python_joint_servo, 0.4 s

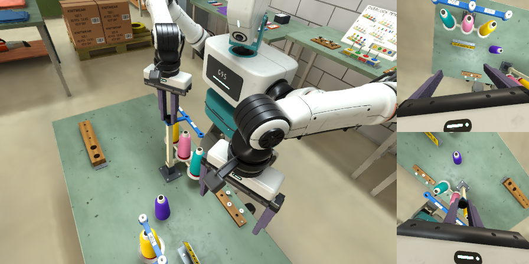R joints 135 4 -108 86 -45 83 37, 384 40 1035, 2 1 -100, 58 -82 0, 26. L joints -14 132 21 95 -49 88 -142, 409 390 1048, 0 0 -100, 34 -94 0, 128. Torso joints 275. Base. Camera 610 525 1499, -42 -58 -70, -84 53 6
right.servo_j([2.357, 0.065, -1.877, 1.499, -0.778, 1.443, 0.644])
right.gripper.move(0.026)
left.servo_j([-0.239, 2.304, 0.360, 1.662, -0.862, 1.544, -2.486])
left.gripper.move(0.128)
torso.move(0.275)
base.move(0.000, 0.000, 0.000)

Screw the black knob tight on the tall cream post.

right.servo_j([2.455, 0.025, -1.996, 1.498, -0.653, 1.375, 1.187])
right.gripper.move(0.000)
